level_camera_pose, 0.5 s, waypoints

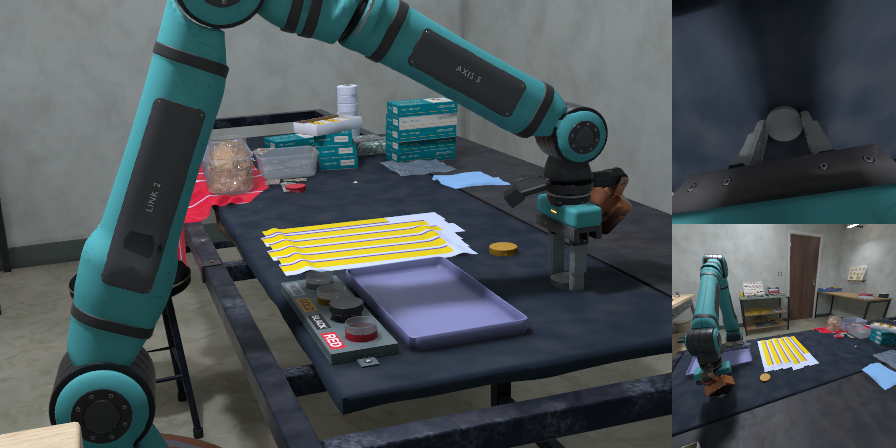R 332 452 1255, 0 100 0, -28 0 96, 46. Camera 464, -1 27 96, 100 5 0
R583613564500600500472500596046

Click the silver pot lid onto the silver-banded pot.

R575597564500600500472500596037
